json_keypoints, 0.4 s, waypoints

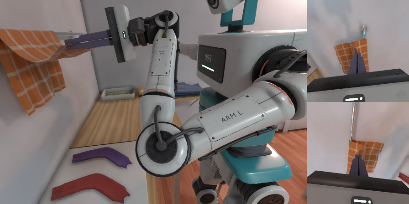R 559 -230 1308, 97 21 -10, -10 -1 -99, 2. L 548 39 1307, 99 -13 -10, 10 0 100, 2. Base. Camera 368 513 1322, -6 -92 -40, -99 9 -6
{"right": {"points": [442.1, -254.6, 1319.7, 560.0, -229.7, 1318.7, 557.8, -229.9, 1296.9]}, "left": {"points": [429.8, 54.8, 1319.0, 549.3, 39.2, 1318.1, 547.1, 39.2, 1296.2]}, "base": [0.0, 0.0, 0.000]}

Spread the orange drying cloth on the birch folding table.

{"right": {"points": [442.3, -253.5, 1321.5, 560.1, -228.7, 1318.8, 558.0, -228.8, 1298.9]}, "left": {"points": [429.8, 55.2, 1320.6, 549.2, 39.9, 1318.5, 547.2, 39.9, 1298.6]}}
